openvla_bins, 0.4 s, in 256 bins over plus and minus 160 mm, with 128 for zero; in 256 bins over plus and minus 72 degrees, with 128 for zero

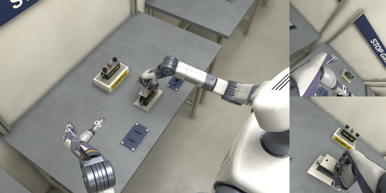R 21 -41 1364, 3 66 75, -84 -39 38, 24, tips 17 20 107, 16 74 108, 7 45 63, -10 43 56, -22 42 51. L -188 86 837, 15 -64 75, 92 -20 -35, 96, tips 15 12 123, 21 -106 124, 4 -106 125, -13 -107 122, -28 -104 102. Camera 1175, 0 -58 -82

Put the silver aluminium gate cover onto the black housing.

128 131 132 126 128 128 25 128 128 128 128 128 128 128 128 128 128 128 128 128 128 128 128 128 128 128 128 128 255 128 128 128 128 128 128 128 128 128 128 128 128 128 128 128
